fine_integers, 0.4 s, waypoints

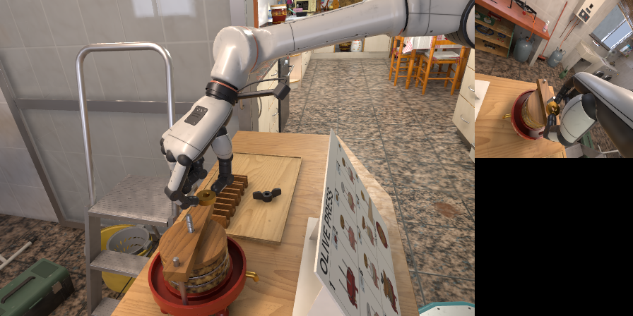R 762 359 200, 1 2 -100, 39 92 2, 17, tips 25 41 154, 24 95 156, 9 64 90, -14 60 80, -31 60 72. Base. Camera 481 781 555, 39 -79 -47, -91 -40 -7
76230,35898,20033,6322,30751,364,1673,2471,4150,15449,2427,9506,15612,907,6400,8971,-1440,6004,7962,-3122,5950,7198,0,0,0

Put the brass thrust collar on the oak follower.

77878,40149,20259,8246,30131,476,155,2519,4752,15218,2520,8914,15410,914,6356,8992,-1439,5965,7966,-3062,5948,7178,-3,11,0
